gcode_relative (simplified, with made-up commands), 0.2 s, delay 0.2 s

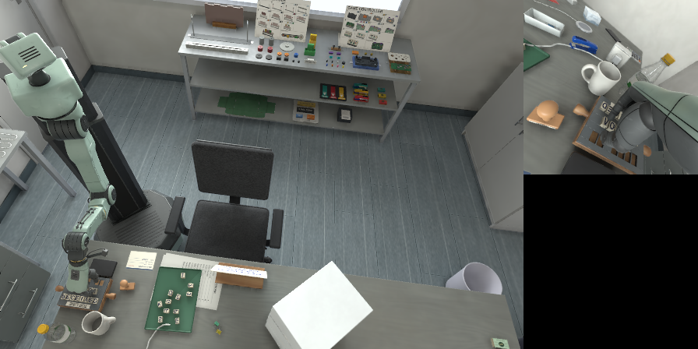R 516 -237 77, -6 6 -100, 71 -70 -8, 13, tips 20 34 148, 21 79 150, 8 53 83, -14 51 73. Base. Camera 1165 103 1500, -43 35 -84, 57 82 5

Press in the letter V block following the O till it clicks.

G91 G1 X-0.7 Y1.1 Z-6.1 A0.1 B1.0 C0.0 S13.3
M100 (middle) -1.0 -1.1 1.6
M100 (ring) 0.2 -1.3 1.3
